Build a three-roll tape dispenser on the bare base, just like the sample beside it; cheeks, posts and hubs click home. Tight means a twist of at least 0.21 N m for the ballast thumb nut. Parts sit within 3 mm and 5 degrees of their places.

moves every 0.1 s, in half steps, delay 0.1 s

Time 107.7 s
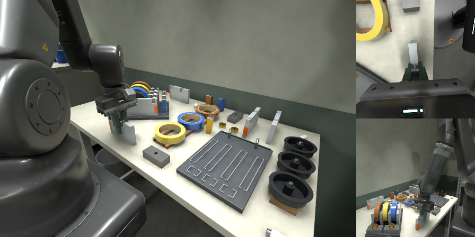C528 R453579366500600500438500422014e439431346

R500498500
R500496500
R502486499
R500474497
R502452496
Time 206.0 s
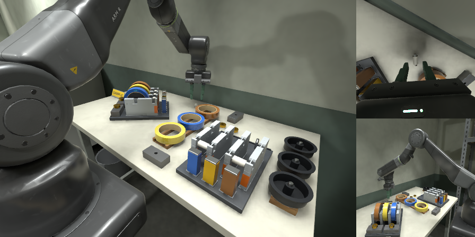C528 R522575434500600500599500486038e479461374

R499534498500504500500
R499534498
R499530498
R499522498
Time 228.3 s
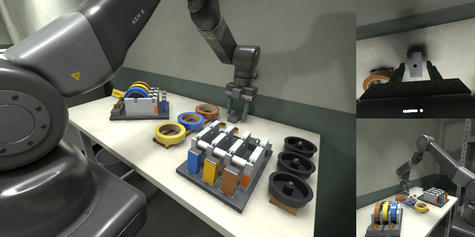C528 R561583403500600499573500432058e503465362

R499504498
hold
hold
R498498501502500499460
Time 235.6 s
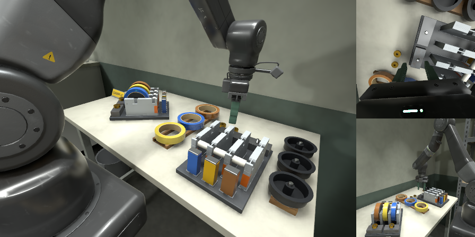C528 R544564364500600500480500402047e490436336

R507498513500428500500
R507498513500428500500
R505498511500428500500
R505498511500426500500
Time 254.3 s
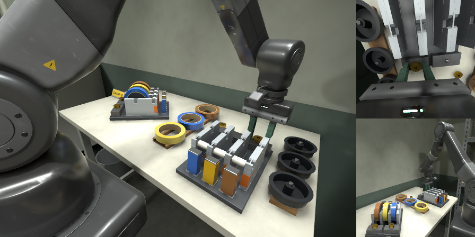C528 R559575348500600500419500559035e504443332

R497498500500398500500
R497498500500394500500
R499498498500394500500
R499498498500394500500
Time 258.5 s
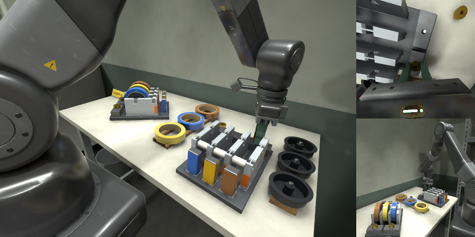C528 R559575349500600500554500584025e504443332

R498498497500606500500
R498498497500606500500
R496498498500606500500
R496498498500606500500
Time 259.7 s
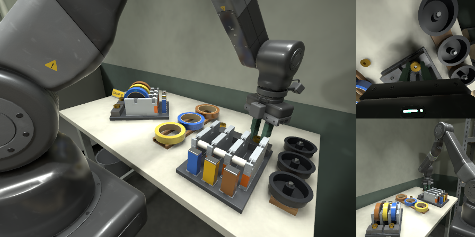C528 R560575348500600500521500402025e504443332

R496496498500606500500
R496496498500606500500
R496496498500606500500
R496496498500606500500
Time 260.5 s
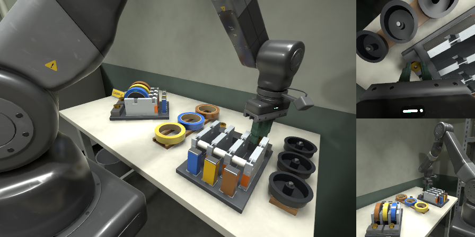C528 R560575348500600500402500479025e504443332

R497496500502606499500
R497496500500606500500
R497496500500600500510
R497496500500564500500
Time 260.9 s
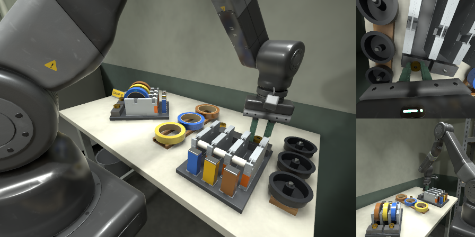C528 R559575348500600500416500554025e504443332

hold
hold
R497498500500492500500
R497498500500456500500
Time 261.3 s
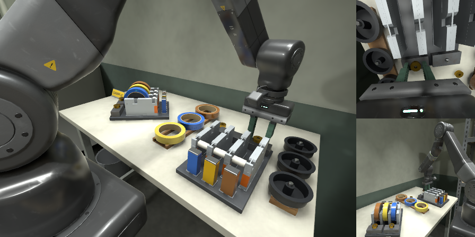C528 R559575348500600500427500568035e504443332

R497498500500418500500
R497498500500398500500
R499500498500394500500
R499500498502394499500
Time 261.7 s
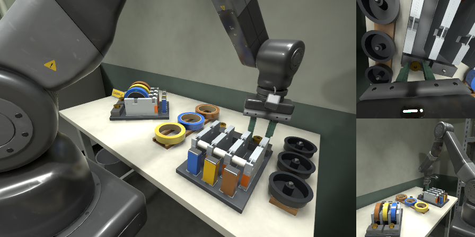C528 R559575348500600500401500515035e504443332

R497498500502394499500
R497496500500394500500
R497498500499394498500
R499500498500394500500
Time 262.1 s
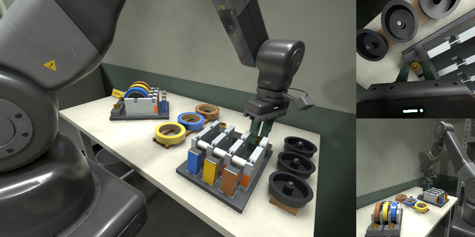C528 R559575348500600500419500441035e504443332

R497498500500394500500
R497498500500394500500
R497498500500394500500
R499498498500394500500
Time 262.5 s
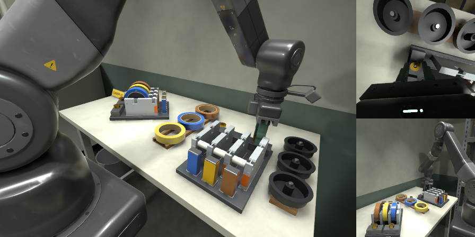C528 R559575348500600500485500401035e504443332

R499498498499394498500
R497498500499394498500
R498498501500394500500
R498498501500394500500
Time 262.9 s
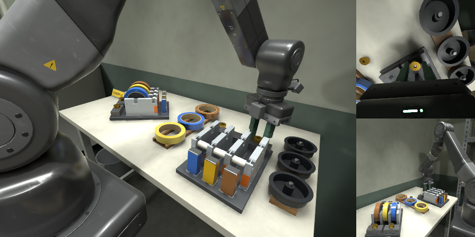C528 R559575348500600500559500420035e504443332

R497498500500394500500
R496498498500394500500
R499498498500396500500
R499498498500396500500
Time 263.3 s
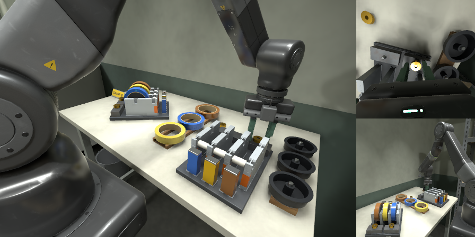C528 R559575348500600500599500485035e504443332

R497500500499394498500
R497500500499394498500
R497498500500400500500
R499498498500438500500
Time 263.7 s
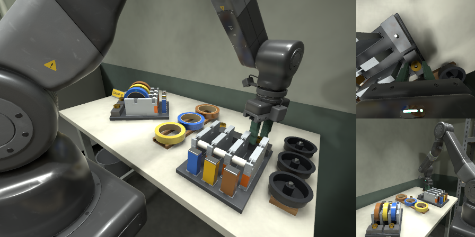C528 R559575348500600500581500559035e504443332

R499498498502478499500
hold
R497498500500500500465
hold
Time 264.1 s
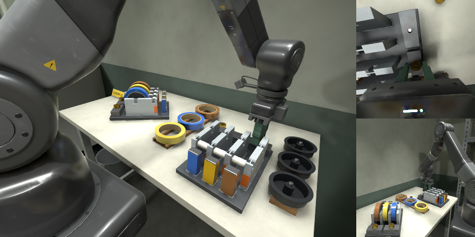C528 R559575348500600500569500573035e504443332

hold
hold
hold
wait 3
R496498498500544500500
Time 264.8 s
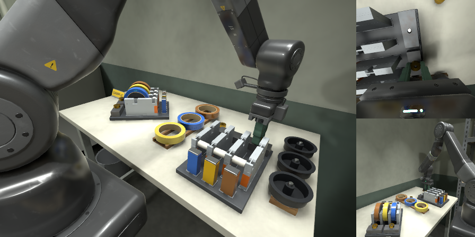C528 R560575348500600500569500573025e504443332

R496498498500588500500
R496498498500606500500
R496498498500606500500
R497498500500606500500
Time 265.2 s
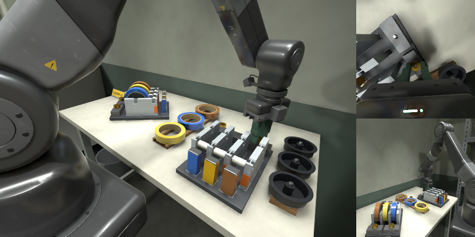C528 R560575348500600500598500521025e504443332

R497498500500608500500
R497498500500608500500
R497498500500606500500
R497498500500606500500
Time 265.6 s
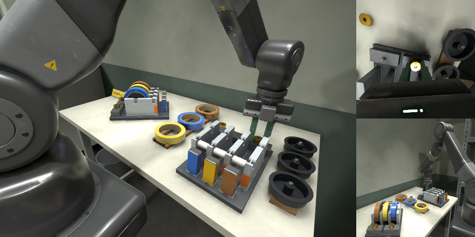C528 R560575348500600500584500446025e504443332

R497498500502606499500
R497498500502606499500
R496498498500606500500
R496496498500606500500
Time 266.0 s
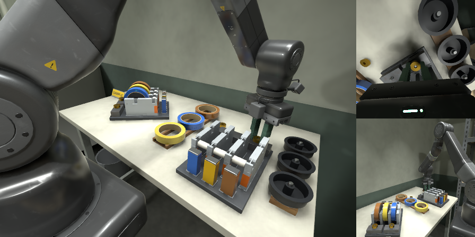C528 R560575348500600500521500402025e504443332

R496496498502606499500
R496496498502606499500
R496496498500606500500
R496496498500606500500
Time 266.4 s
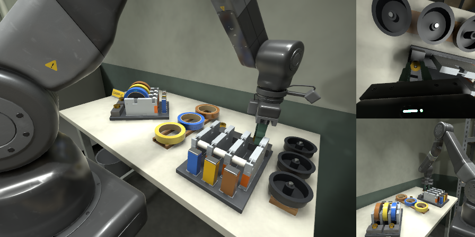C528 R560575348500600500446500416025e504443332

R496496498502606499500
R496496498502606499500
R496496498502606499500
R496496498500606500500
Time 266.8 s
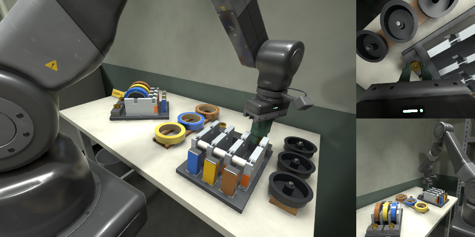C528 R560575349500600500402500479025e504443332

R496496498500606500500
R496496498500606500500
R496496498500600500510
R496496498500564500500
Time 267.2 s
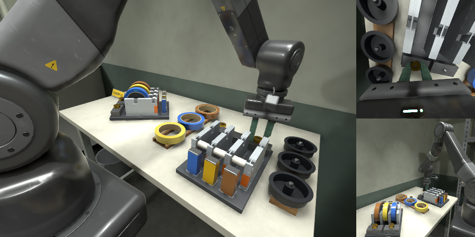C528 R560575349500600500416500554025e504443332

hold
hold
R500498500500492500500
R500498500500456500500
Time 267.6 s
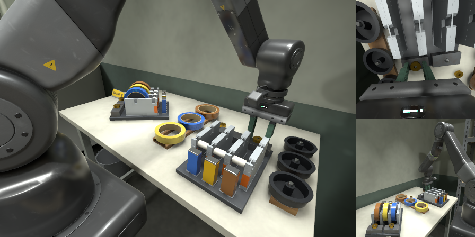C528 R559575348500600500427500568035e504443332

R497500500500418500500
R497500500502398499500
R497498500502394499500
R497498500500394500500
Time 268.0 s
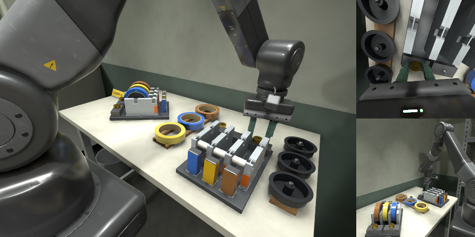C528 R559575348500600500401500515035e504443332

R497498500499394498500
R499498498500394500500
R499498498500394500500
R497498500500394500500
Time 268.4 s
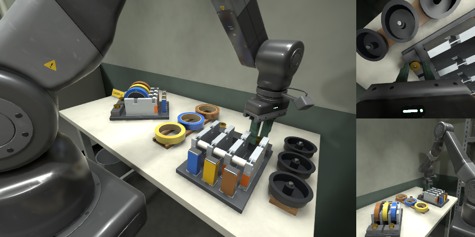C528 R559575348500600500419500441035e504443332

R497498500500394500500
R497498500500394500500
R497498500500394500500
R497498500499394498500
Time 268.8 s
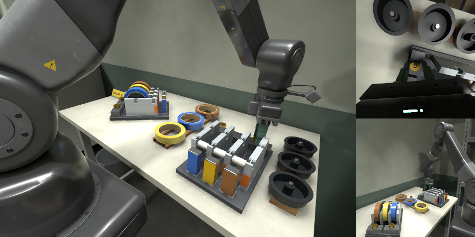C528 R559575348500600500485500401035e504443332

R500498500499394498500
R497498500500394500500
R497498500500394500500
R499498498500396500500
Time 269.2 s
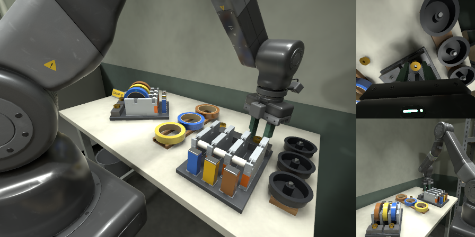C528 R559575348500600500560500420035e504443332

R499498498500394500500
R497500500500394500500
R497498500500394500500
R497498500500394500500
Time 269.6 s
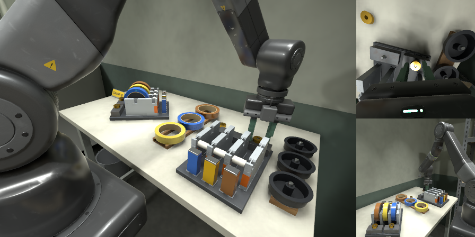C528 R559575348500600500599500485035e504443332

R497498500499394498500
R497498500499394498500
R497498500500402500500
R499498498500438500500
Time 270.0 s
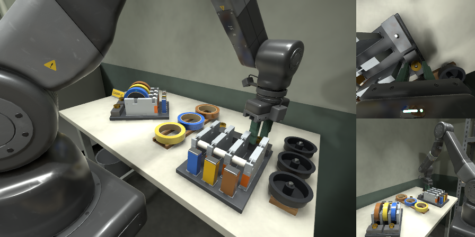C528 R559575348500600500581500559035e504443332

hold
hold
R498498501500500500465
hold
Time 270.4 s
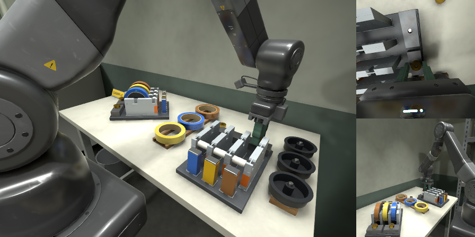C528 R559575348500600500569500573035e504443332

hold
hold
hold
hold
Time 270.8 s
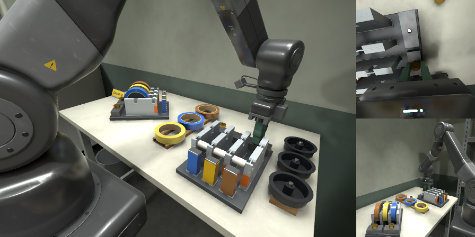C528 R560575348500600500569500573025e504443332

hold
hold
R496500498502544499500
R496500498502588499500
R496500498500604500500
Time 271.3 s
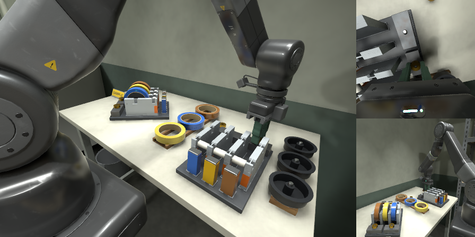C528 R560575348500600500588500548025e504443332

R496498498500606500500
R496498498500608500500
R496498498500608500500
R496498498500606500500
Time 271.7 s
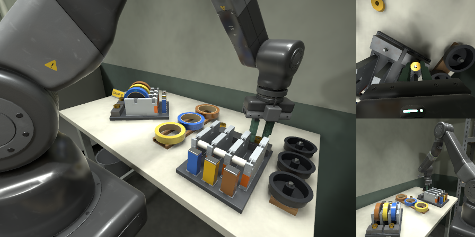C528 R560575349500600500596500473025e504443332

R496498498500606500500
R496498498502608499500
R496498498502608499500
R496498498500608500500
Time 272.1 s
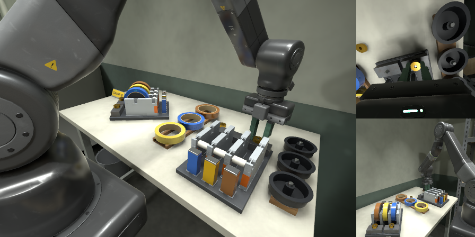C528 R560575348501600500549500413025e504443332

R496498498500606500500
R496498498501606502500
R496498498501608502500
R496498498500608500500
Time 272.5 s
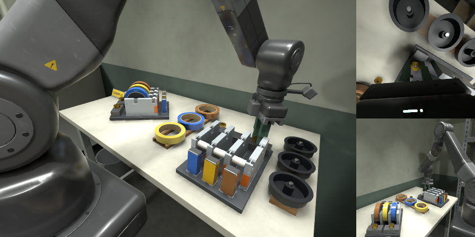C528 R560575348500600500473500404025e504443332

R496498498500606500500
R496498498500606500500
R496498498500604500500
R496498498502580499500
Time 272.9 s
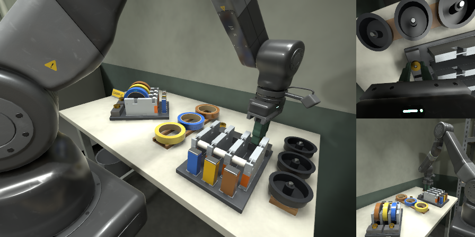C528 R560575348500600500413500450025e504443332

R496498498502554499500
R496498498500542500500
R497498500500540500500
R497498500500538500500
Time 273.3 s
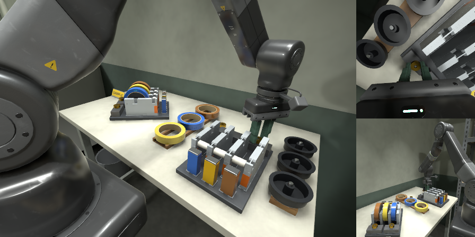C528 R560575348500600500402500483025e504443332

R497498500500536500500
R497498500500524500500
R497498500500512500500
hold
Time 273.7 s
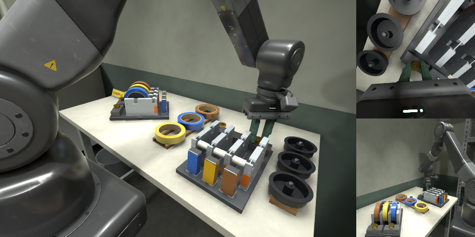C528 R560575348500600500400500498025e504443332

hold
R496498498500504500511
hold
hold
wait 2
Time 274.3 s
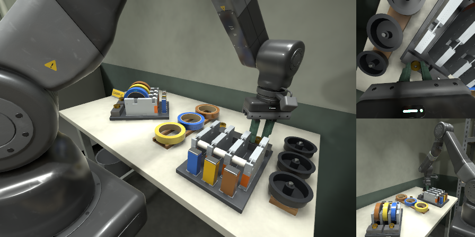C528 R559575348500600500400500499036e504443332

hold
hold
hold
R498486501500498500500
R497472502500494500500
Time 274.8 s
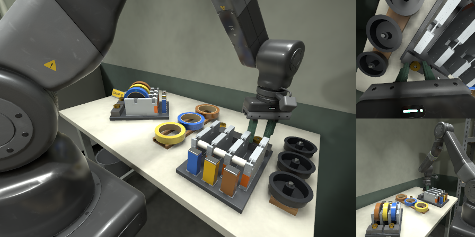C528 R559575348500600500400500500036e504443332

R496456508502484499500
R492448513500470500500
R488454521500454500500
R485466528500440500512
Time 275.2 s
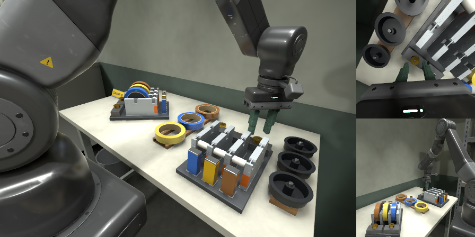C528 R559565350500600500401500483036e498438330

R485482533500432500500
R486492535500430500500
R485498533500430500500
R486500532500428500500
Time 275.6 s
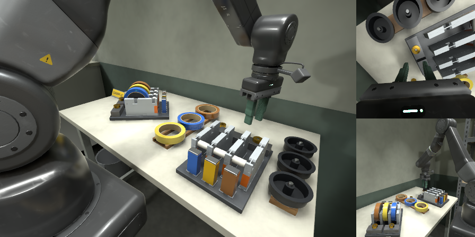C528 R556562358500600500422500438048e495438333

R483500532500428500500
R483500532500430500500
R485498533502430499500
R485498533500428500500
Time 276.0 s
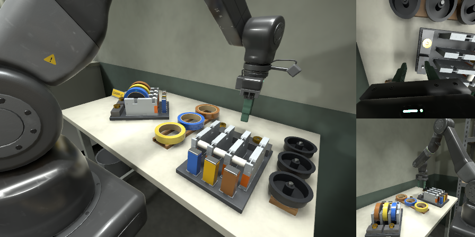C528 R553563365500600500464500407048e494438336

R485500533500428500500
R485500533500428500500
R486500532500430500500
R485500533500430500500
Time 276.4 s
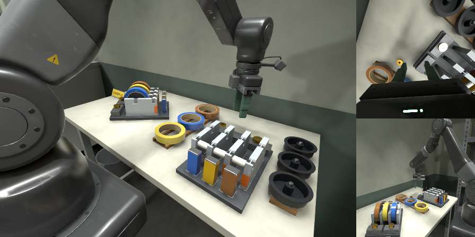C528 R550563372500600500517500401048e492439340

R485500533500428500500
R485498533500428500500
R486498532502428499500
R486502532500430500500
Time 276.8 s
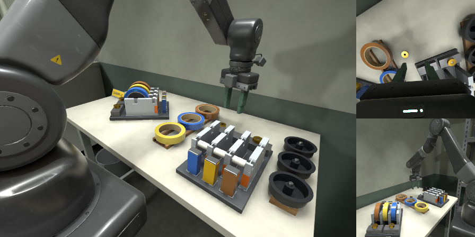C528 R547563380500600500564500423048e490440343

R485514531500434500500
R487528529500438500500
R489542523500450500500
R493548515500466500500
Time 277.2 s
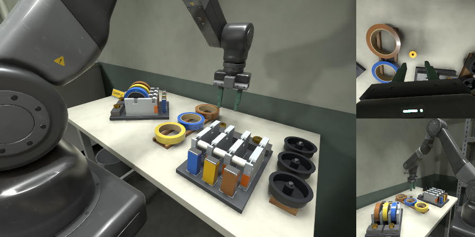C528 R544567386500600500592500462048e491444349

R495542506500482500500
R497528502
R497512500
hold
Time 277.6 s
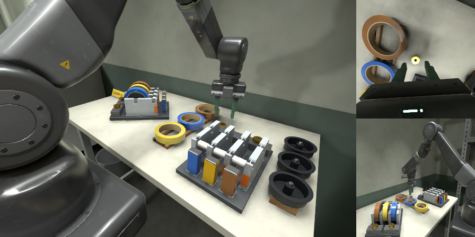C528 R544575388500600499596500473048e493448352

hold
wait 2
R499522498502496499500
R498546497503494500500
R498550497501494502500
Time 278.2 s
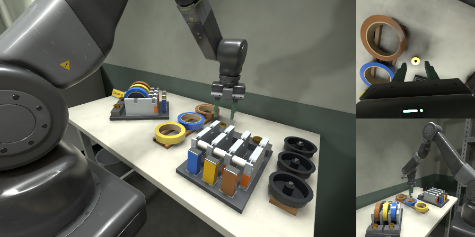C528 R544579388500600500597500475048e495450354

R499536498
R500518500
R499506498
hold
